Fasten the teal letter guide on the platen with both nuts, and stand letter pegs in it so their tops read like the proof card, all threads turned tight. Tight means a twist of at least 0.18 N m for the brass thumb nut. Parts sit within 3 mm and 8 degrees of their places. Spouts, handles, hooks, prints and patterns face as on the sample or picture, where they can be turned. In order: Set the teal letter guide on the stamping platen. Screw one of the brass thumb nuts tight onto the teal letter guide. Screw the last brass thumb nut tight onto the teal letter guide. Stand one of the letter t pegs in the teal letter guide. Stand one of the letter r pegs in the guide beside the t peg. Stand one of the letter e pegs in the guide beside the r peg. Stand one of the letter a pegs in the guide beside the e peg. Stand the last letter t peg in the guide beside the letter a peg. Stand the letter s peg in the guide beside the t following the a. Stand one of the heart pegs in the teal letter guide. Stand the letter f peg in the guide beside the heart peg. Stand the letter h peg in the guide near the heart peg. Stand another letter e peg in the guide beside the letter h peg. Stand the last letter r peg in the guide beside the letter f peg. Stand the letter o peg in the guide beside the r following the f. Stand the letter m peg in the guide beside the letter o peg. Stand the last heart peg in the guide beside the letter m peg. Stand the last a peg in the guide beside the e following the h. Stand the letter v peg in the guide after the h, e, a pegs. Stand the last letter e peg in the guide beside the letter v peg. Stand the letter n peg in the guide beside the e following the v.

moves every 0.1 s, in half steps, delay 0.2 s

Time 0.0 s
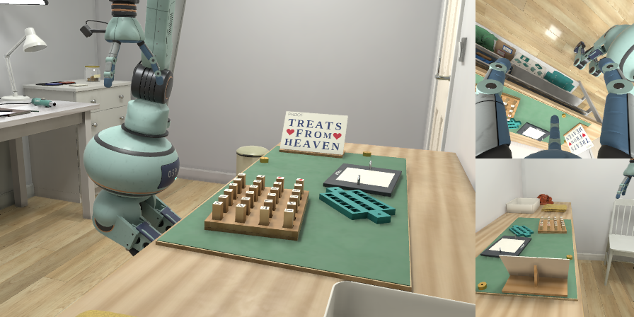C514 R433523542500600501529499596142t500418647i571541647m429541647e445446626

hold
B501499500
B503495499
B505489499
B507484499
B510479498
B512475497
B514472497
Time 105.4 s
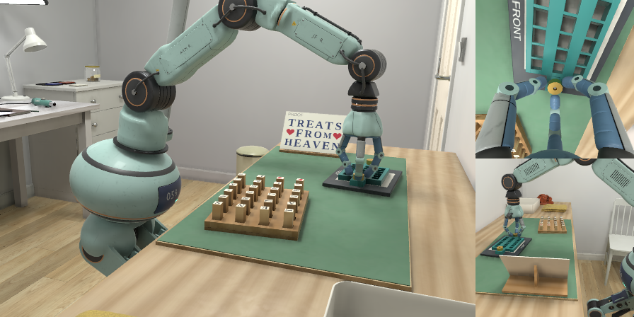C514 R575572516500600500570500429032t500475647i521512647m479512646e505479556

R500498500i500499500
Rt500501500
R500498500
hold
hold
hold
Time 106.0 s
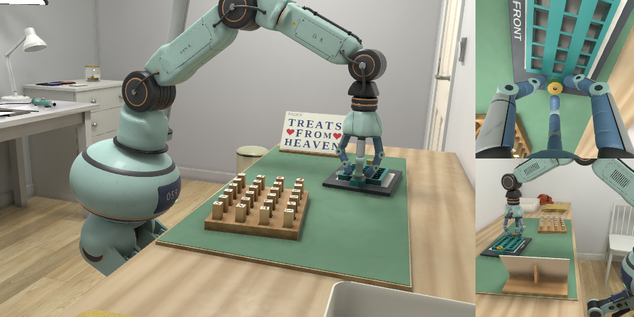C514 R575572516500600500571500429034t500475647i522512647m478513647e505479556

R500498498500494500500
R500500498500462500500
R500500500500428500500
R500500500498412500500
R500500500498410500500
R500502500500410502500
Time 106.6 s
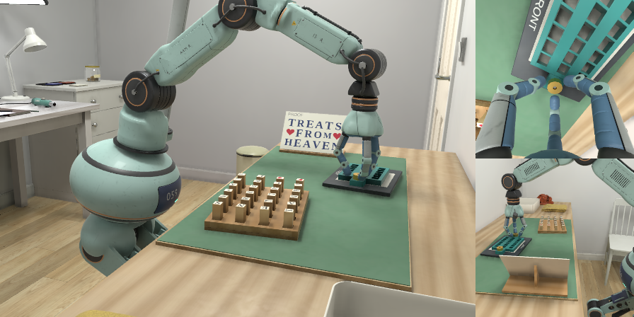C514 R576572516500600500592500460034t500475647i522512647m478513647e505479556

R500502500500414502500
R500500500500448500500
R500500500500482500500
hold
hold
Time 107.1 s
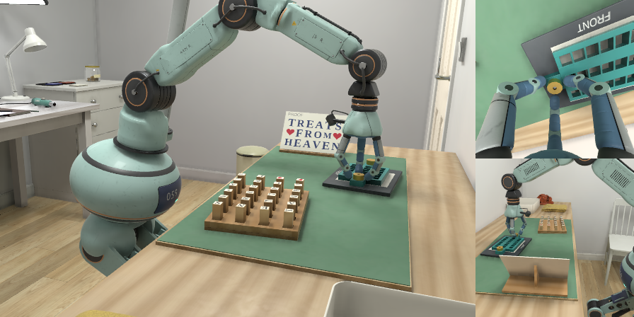C514 R575572516500600500597500525034t500475647i522512647m478513647e505479556

Rt500506500i495498500m505497500
hold
Rt500506500i495498500m505497500
Rt500505500i495497500m505497500
Rt500504498i495497498m505497498
Rt500508496i491495495m509495495
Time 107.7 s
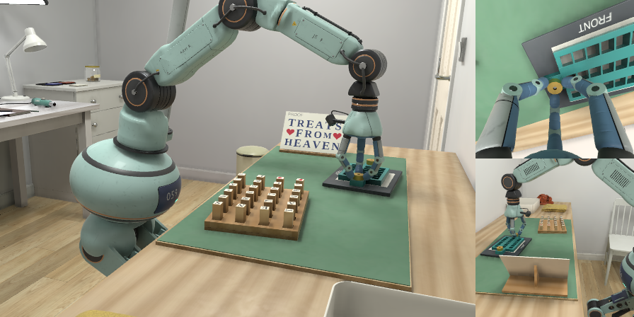C514 R575572516500600500597500525024t500480647i518510647m482510647e505479556

R500500500500506500500t500509495i489494493m511493493
R500500500500538500500i489494494m511493494
R500498500500574500500t500509496i489494494m511493494
R500498502500588498500i487495494m511492494
R500500502500590498500t500511495i484497493m510488493
